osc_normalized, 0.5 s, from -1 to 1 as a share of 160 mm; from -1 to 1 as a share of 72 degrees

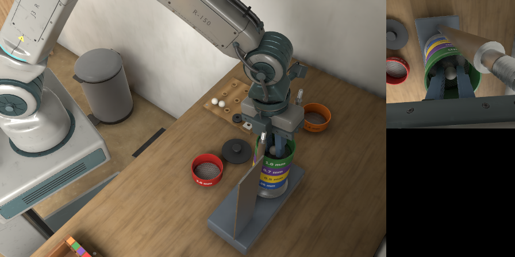R 423 -438 192, 4 -19 -98, 22 -96 19, 18. Base. Camera 58 -698 822, 33 51 -79, 80 -60 -5

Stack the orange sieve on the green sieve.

[-0.003, 0.005, 0.028, 0.000, 0.000, 0.000, 0.39, 0.000, 0.000, 0.000]
